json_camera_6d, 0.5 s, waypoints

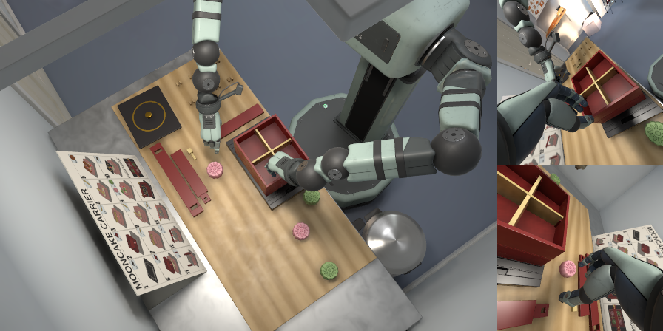R -91 -73 1342, 3 32 95, 1 95 -32, 39, tips 12 4 105, 12 74 106, 5 37 62, -9 34 55. L 93 18 1222, 7 38 92, 70 64 -32, 16, tips 13 -25 105, 18 -54 105, 4 -53 105, -11 -54 102. Base. Camera 1351, -3 -33 -94
{"right": {"position": [-0.091, -0.073, 1.342], "rotation": [1.000, -0.015, -0.022, 0.007, 0.947, -0.322], "gripper": 0.039, "thumb": [0.012, 0.004, 0.105], "index": [0.012, 0.074, 0.106], "middle": [0.005, 0.037, 0.062], "ring": [-0.009, 0.034, 0.055]}, "left": {"position": [0.093, 0.018, 1.222], "rotation": [0.712, -0.667, 0.220, 0.699, 0.640, -0.319], "gripper": 0.016, "thumb": [0.013, -0.025, 0.105], "index": [0.018, -0.054, 0.105], "middle": [0.004, -0.053, 0.105], "ring": [-0.011, -0.054, 0.102]}, "base": [0.000, 0.000, 0.000]}

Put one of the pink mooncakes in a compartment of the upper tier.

{"right": {"position": [-0.100, 0.002, 1.361], "rotation": [0.999, 0.032, -0.037, -0.042, 0.946, -0.322], "gripper": 0.037, "thumb": [0.013, 0.004, 0.105], "index": [0.013, 0.075, 0.105], "middle": [0.005, 0.037, 0.063], "ring": [-0.009, 0.034, 0.056]}, "left": {"position": [0.158, 0.115, 1.201], "rotation": [0.497, -0.822, 0.279, 0.867, 0.458, -0.195], "gripper": 0.015, "thumb": [0.013, -0.025, 0.105], "index": [0.019, -0.053, 0.105], "middle": [0.004, -0.053, 0.105], "ring": [-0.011, -0.054, 0.102]}, "base": [0.000, 0.000, 0.000]}
